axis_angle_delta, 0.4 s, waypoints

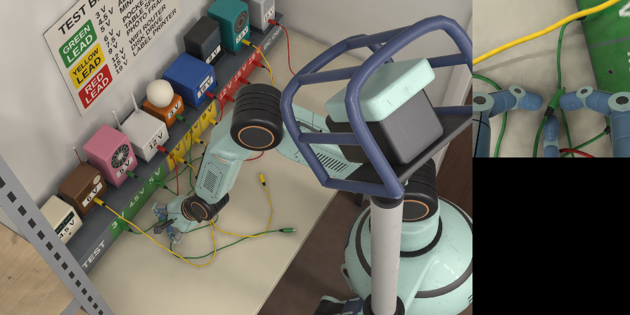R 510 238 12, 56 12 -82, 59 -76 29, 22, tips 0 -20 133, 16 9 133, -16 9 133. Base. Camera -158 716 1541, 34 -41 -84, -83 -55 -7

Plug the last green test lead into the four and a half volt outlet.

position: 0.1 0.0 -0.5; gripper: 2.1; thumb: 0.0 -0.1 0.0; index: 0.0 0.0 0.0; middle: 0.1 0.0 0.0
base: 0.0 -0.1 0.0
